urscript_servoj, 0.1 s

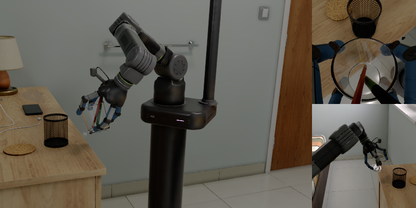R joints 28 56 64 80 97 -97 79, 600 -57 114, 7 -62 -78, -77 46 -44, 91, tips 0 -54 147, 47 2 146, 2 54 147, -53 -2 147. Camera 1701 585 488, -90 -35 -25, -37 93 4
servoj([0.4873, 0.9806, 1.1200, 1.3903, 1.6923, -1.6862, 1.3716])
rq_move(100)
set_thumb([0.000, -0.054, 0.147])
set_index([0.047, 0.002, 0.146])
set_middle([0.002, 0.054, 0.147])
set_ring([-0.053, -0.002, 0.147])

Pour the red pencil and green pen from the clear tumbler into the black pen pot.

servoj([0.5631, 1.0058, 1.1851, 1.3388, 1.7824, -1.6338, 1.3236])
rq_move(125)
set_thumb([0.000, -0.048, 0.147])
set_index([0.036, -0.004, 0.144])
set_middle([-0.011, 0.032, 0.143])
set_ring([-0.032, 0.012, 0.143])
